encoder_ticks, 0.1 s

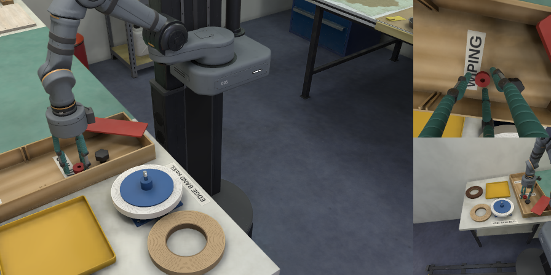R joints 98 -14 43 116 -5 24 -143, 77 -492 22, 1 0 -100, -79 62 -1, 55. Torso joints 740. Base. Camera 1052 -700 833, -66 45 -61, 56 83 0
3158,1893,2538,3369,1992,2320,421,55,740,0,0,2048

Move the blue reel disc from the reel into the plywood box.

3157,1894,2507,3372,1983,2351,414,55,740,0,0,2048
